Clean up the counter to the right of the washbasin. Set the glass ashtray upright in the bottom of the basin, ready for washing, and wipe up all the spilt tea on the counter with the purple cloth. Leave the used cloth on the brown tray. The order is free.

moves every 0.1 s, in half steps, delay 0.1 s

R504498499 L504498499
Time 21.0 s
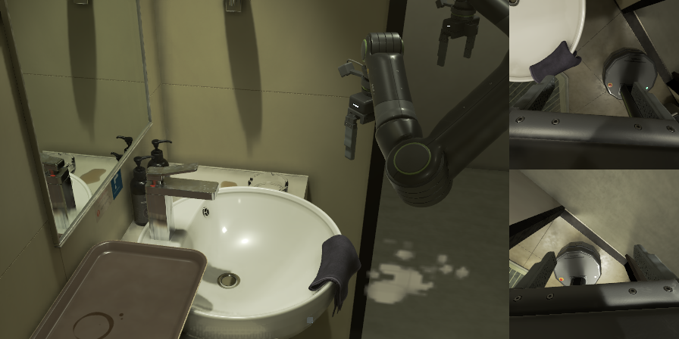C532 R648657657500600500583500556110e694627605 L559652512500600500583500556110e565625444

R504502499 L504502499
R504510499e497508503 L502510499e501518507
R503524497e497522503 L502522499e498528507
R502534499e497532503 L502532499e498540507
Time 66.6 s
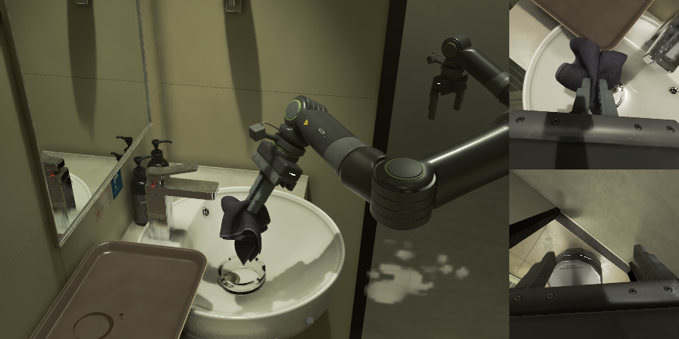C532 R648701657500600500583500556110e694671605 L492670479450583476457500590011e556620428

L433484439497494508500
L416490451497502508500
L405494460496506511500
L402494465496508511500
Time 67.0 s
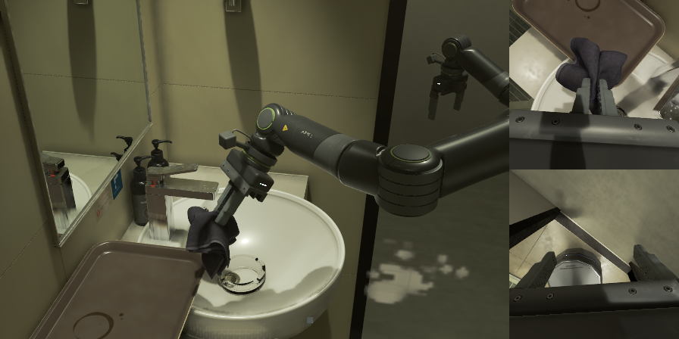C532 R648701657500600500583500556110e693671605 L473668468445580475457499590011e555622429

R504498499 L402494468495510510500
L403494470493510511500
L407498471495508512500
L420512477496508511500
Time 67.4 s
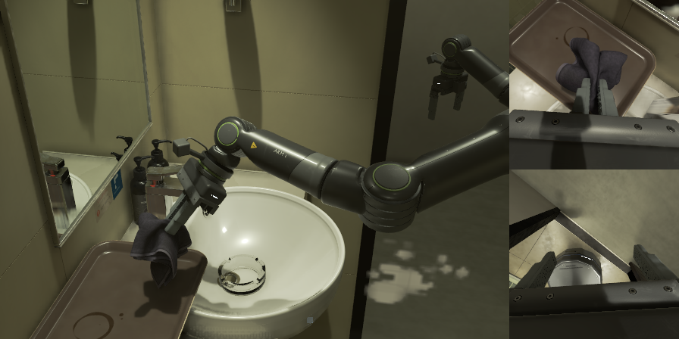C532 R648701657500600500583500556110e694671605 L449668460437574477464499593011e551634441

L436530481497508508500
L459552485495508507500
L478568493495506507500
L492576497497504505500
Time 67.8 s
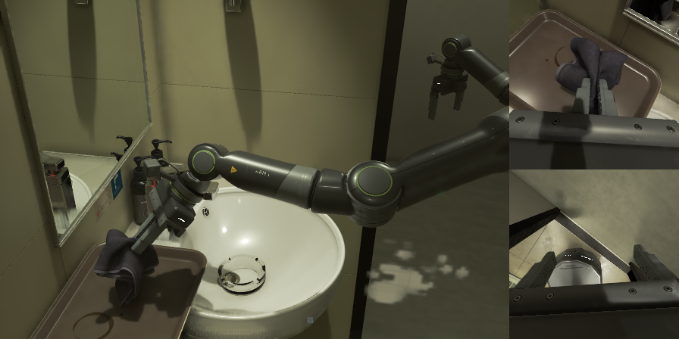C532 R648701657500600500583500556110e694671605 L440678457433571478468500595011e548641451

L500574497498504504500
L503560497
L504544499
L504526502
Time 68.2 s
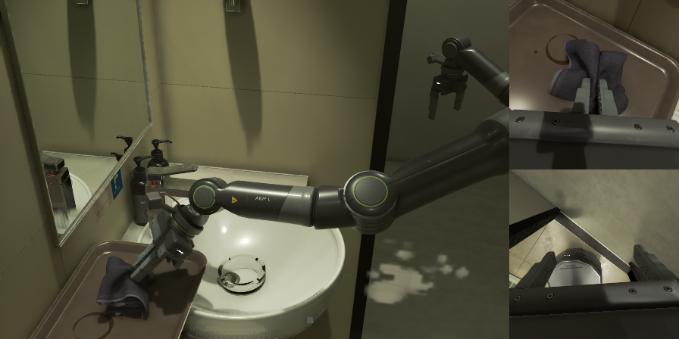C532 R648701657500600500583500556110e694671605 L439692456432570478470500595011e549647455

L506514500501502502500
L506504500
hold
hold
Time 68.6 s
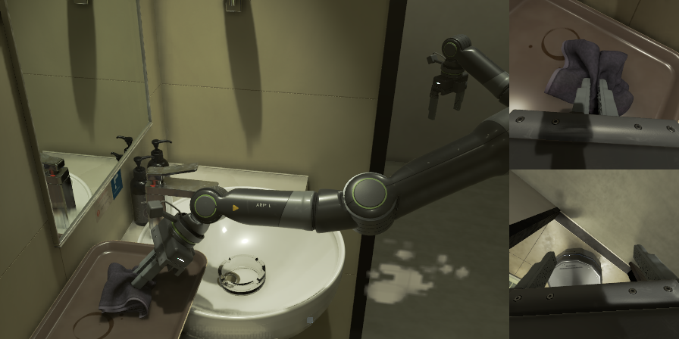C532 R648701657500600500583500556110e694671605 L439695456431569479471499596011e549648455

hold
hold
hold
L506498500
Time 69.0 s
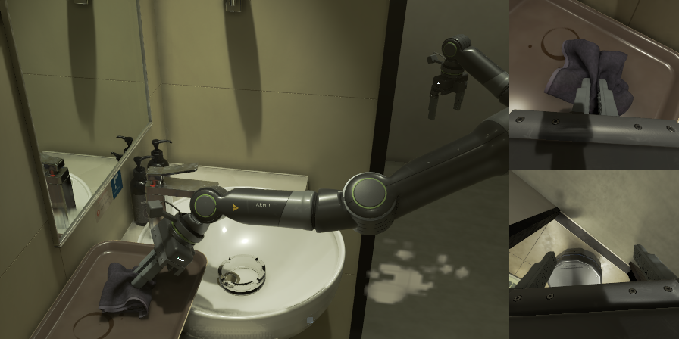C532 R648701657500600500583500556110e694671605 L439695457431569479471500596011e549648456

hold
hold
L506496500
hold
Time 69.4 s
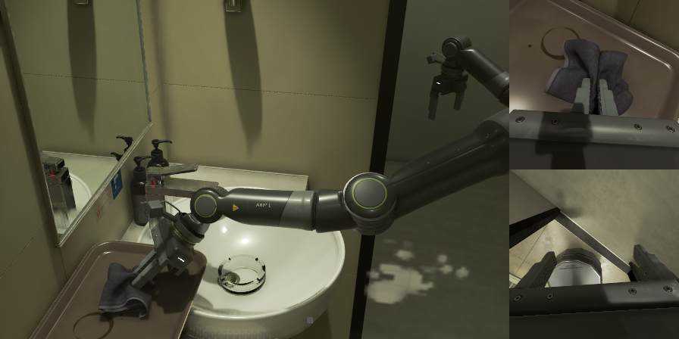C532 R648701657500600500583500556110e694671605 L439695457431569479471500596011e549648455

L504496499500500500534
hold
hold
L506498500
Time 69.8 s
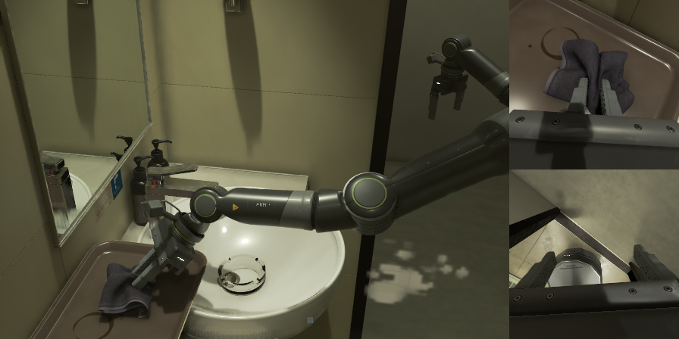C532 R648701657500600500583500556110e694671605 L439695457431569479471500596032e549648456

hold
hold
L504496499500500500506
L507490499
